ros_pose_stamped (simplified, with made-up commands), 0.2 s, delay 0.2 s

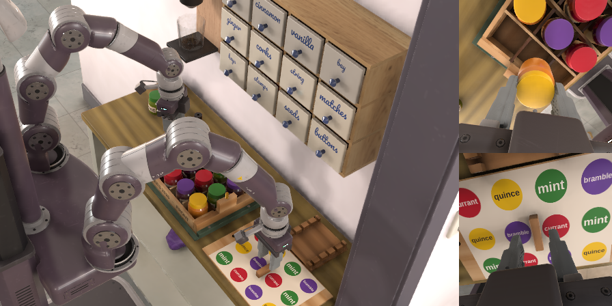R 392 -388 58, 1 1 -100, 0 -100 -1, 36. L 402 64 153, 3 -5 -100, -86 -51 0, 47. Base. Camera -298 -1073 1357, 45 56 -70, 81 -59 4
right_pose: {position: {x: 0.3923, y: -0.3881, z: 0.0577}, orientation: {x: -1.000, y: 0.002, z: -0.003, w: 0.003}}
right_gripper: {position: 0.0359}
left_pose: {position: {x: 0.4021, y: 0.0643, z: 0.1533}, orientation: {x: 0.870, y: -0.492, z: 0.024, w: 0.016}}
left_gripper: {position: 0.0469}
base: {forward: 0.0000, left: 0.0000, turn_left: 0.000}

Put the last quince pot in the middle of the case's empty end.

right_pose: {position: {x: 0.3914, y: -0.3880, z: 0.0582}, orientation: {x: -1.000, y: 0.002, z: -0.003, w: 0.003}}
left_pose: {position: {x: 0.4126, y: 0.0591, z: 0.1485}, orientation: {x: 0.868, y: -0.495, z: 0.028, w: 0.016}}
left_gripper: {position: 0.0369}
base: {forward: 0.0000, left: -0.0001, turn_left: 0.000}
